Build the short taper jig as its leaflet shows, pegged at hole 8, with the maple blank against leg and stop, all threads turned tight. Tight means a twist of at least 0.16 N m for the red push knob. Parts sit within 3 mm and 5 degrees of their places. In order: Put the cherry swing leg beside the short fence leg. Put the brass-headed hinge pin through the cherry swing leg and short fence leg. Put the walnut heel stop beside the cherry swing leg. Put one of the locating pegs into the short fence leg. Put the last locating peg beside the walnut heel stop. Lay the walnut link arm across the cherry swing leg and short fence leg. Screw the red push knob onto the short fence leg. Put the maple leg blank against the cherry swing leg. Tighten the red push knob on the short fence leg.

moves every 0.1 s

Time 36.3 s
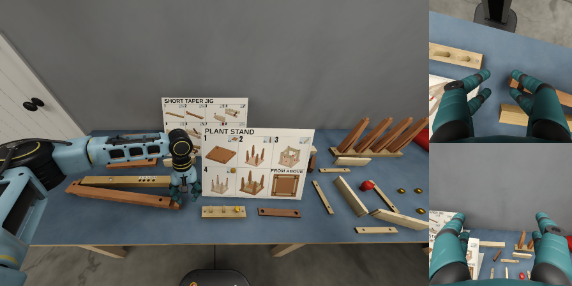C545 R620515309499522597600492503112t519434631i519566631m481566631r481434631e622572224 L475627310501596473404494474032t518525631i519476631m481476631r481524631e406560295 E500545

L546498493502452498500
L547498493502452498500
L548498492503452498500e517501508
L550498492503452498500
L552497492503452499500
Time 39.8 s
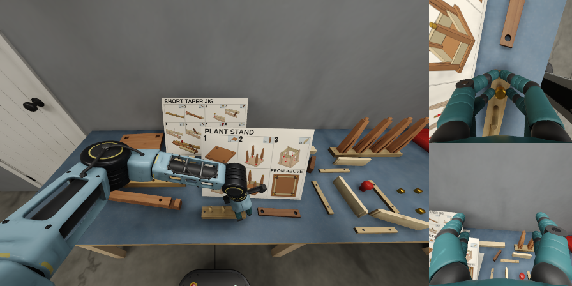C545 R620515309499522597600492503112t519434631i519566631m481566631r481434631e622572224 L524639303522597504517500401000t518505632i519491631m481483631r481517632e437569302 E500545

Lt500498499i500502499m500502499r500497499
Lt500492496i500510495m500511496r500488496
Lt500495498i500504498m500506498r500493498
Li500504498
hold
Lt500497498i500504498r500495498
hold
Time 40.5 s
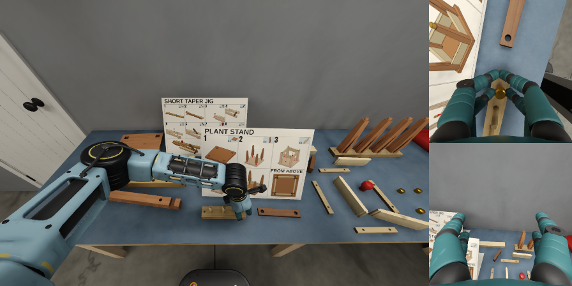C545 R620515309499522597600492503112t519434631i519566631m481566631r481434631e622572224 L524639303522597504517500401000t518504631i519491631m481483631r481516631e437569302 E500545

L499498499
L499493499t500498499i500504498
L499486499
L499479499e499487503
L498473499
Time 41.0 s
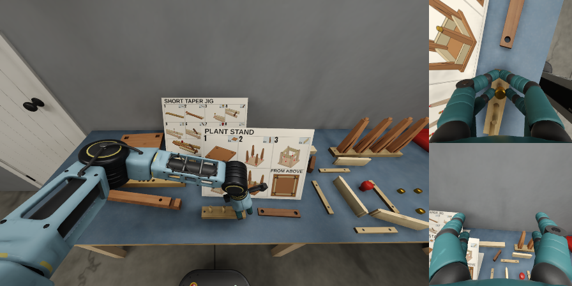C545 R620515309499522597600492503112t519434631i519566631m481566631r481434631e622572224 L524636303523597504517500401000t518504631i519492631m481483631r481516631e437568302 E500545

L491463500500497500500
L481454502500494500500
L464453505500491500500
L448458508500488500500
L435468510500487501500i500503498e439482487
